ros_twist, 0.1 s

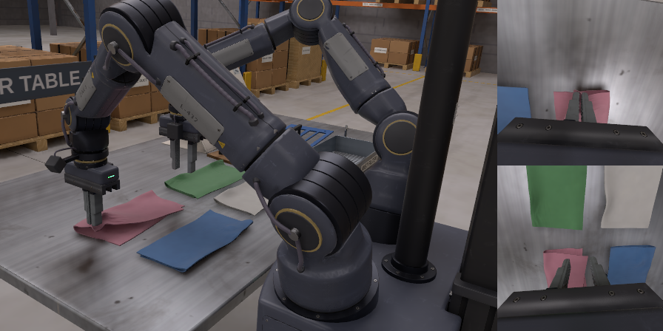R 544 -85 107, 0 0 -100, -100 -9 0, 35. L 569 167 52, 0 0 -100, 100 2 0, 4. Base. Camera -159 743 491, 50 -80 -33, -84 -54 5

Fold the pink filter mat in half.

right_twist: {linear: {x: 0.000, y: 0.000, z: 0.000}, angular: {x: 0.00, y: 0.00, z: 0.00}}
right_gripper: {position: 0.035}
left_twist: {linear: {x: 0.035, y: -0.002, z: 0.048}, angular: {x: 0.00, y: 0.00, z: 0.00}}
left_gripper: {position: 0.000}
cmd_vel: {linear: {x: 0.000, y: 0.000}, angular: {z: 0.00}}
